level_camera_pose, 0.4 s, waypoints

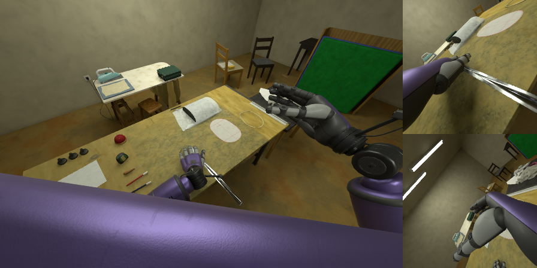R 287 323 472, -90 -4 44, 44 12 89, 168, tips 26 -19 216, 37 182 218, 7 183 219, -22 184 213, -49 181 180. L -38 952 485, -2 99 11, 22 12 -97, 51, tips 97 -182 130, 47 -251 169, 8 -268 179, -31 -253 171, -69 -211 155. Head 8 48. Camera 1712, 0 75 66, 100 0 0
R572581368410496544544512589168t500500500i500500500m500500500r500500500l500500500 L491738371498599511522512403051t500500500i500500500m500500500r500500500l500500500 E500500

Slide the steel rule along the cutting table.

L491728371499600508521508403049m501507508r500501501l499496494 E499500
